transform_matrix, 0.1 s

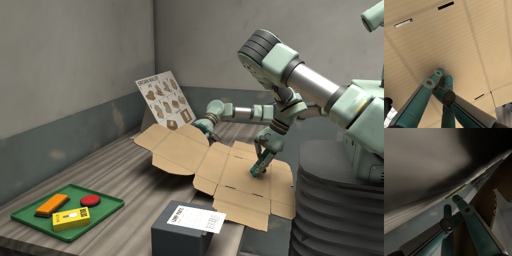R 621 -188 858, 25 86 -45, -25 50 83, 29, tips 0 33 131, 13 12 155, -15 8 155. L 363 -83 852, 43 13 -89, 88 17 45, 27, tips 0 -34 130, 10 -12 155, -13 -6 154. Base. Camera 260 904 1286, 29 -91 -29, -95 -31 0
right matrix: -0.937 -0.246 0.249 0.621 0.096 0.504 0.859 -0.188 -0.337 0.828 -0.448 0.858; gripper: 0.029; thumb: 0.000 0.033 0.131; index: 0.013 0.012 0.155; middle: -0.015 0.008 0.155
left matrix: -0.212 0.876 0.433 0.363 0.976 0.173 0.130 -0.083 0.039 0.450 -0.892 0.852; gripper: 0.027; thumb: 0.000 -0.034 0.130; index: 0.010 -0.012 0.155; middle: -0.013 -0.006 0.154
base: 0.000 0.000 0.000

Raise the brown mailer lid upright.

right matrix: -0.938 -0.244 0.248 0.623 0.096 0.503 0.859 -0.188 -0.334 0.829 -0.448 0.857; gripper: 0.030; thumb: 0.000 0.034 0.129
left matrix: -0.212 0.870 0.446 0.371 0.977 0.174 0.125 -0.083 0.031 0.462 -0.886 0.840; gripper: 0.030; thumb: 0.000 -0.033 0.129; index: 0.012 -0.012 0.155; middle: -0.017 -0.007 0.156
